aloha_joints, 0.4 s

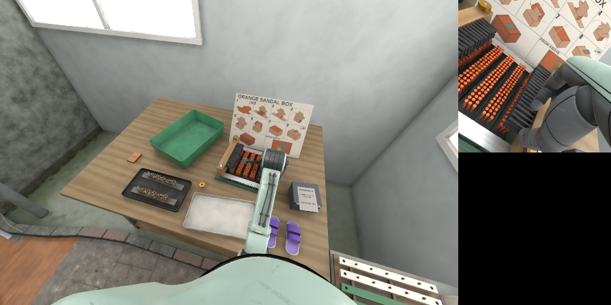R joints -12 16 112 -2 -91 3, 628 126 118, 0 0 -100, 99 14 0, 19, tips 20 29 149, 20 83 150, 8 52 89, -13 48 79. Torso joints 635. Base. Head 28 48. Camera 100 37 813, 59 31 -74, 47 -88 0
[-0.204, 0.273, 1.961, -0.035, -1.591, 0.051, 0.17, 0.020, 0.029, 0.149, 0.020, 0.083, 0.150, 0.008, 0.052, 0.089, -0.013, 0.048, 0.079, 0.635, 0.000, 0.000, 0.000, 0.488, 0.837]

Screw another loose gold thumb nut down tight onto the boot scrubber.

[-0.068, 0.238, 2.010, 0.314, -1.669, -0.415, 0.16, 0.020, 0.029, 0.149, 0.020, 0.082, 0.150, 0.008, 0.052, 0.089, -0.013, 0.048, 0.079, 0.635, 0.000, 0.000, 0.000, 0.487, 0.837]
